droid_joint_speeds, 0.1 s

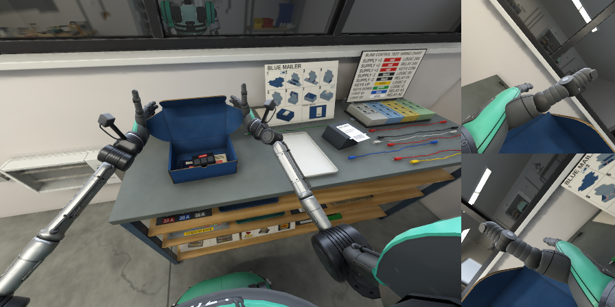R joints 23 14 -10 94 54 -24 55, 644 -101 194, 45 89 -1, 89 -45 0, 96, tips 123 19 41, 25 133 108, 4 139 114, -17 145 98, -39 124 84. L joints 29 34 -31 98 12 -14 118, 638 104 198, 49 -87 -2, -87 -49 -1, 96, tips 123 -19 41, 25 -132 108, 4 -139 114, -17 -145 98, -39 -123 85. Torso joints 290. Base. Head -12 41. Camera 117 -17 496, 68 -15 -72, -20 -98 2

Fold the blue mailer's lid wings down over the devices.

[-0.28, 0.05, -0.12, 0.38, -0.45, 0.06, 0.47, 0.00, 0.000, 0.000, 0.000, 0.000, 0.000, 0.000, 0.000, 0.000, 0.000, 0.000, 0.000, 0.000, 0.000, 0.000, 0.000, -0.33, -0.16, 0.14, 0.36, -0.25, -0.19, -0.02, 0.00, 0.000, 0.000, 0.000, 0.000, 0.000, 0.000, 0.000, 0.000, 0.000, 0.000, 0.000, 0.000, 0.000, 0.000, 0.000, 0.002, 0.000, 0.000, 0.00, 0.00, 0.00]
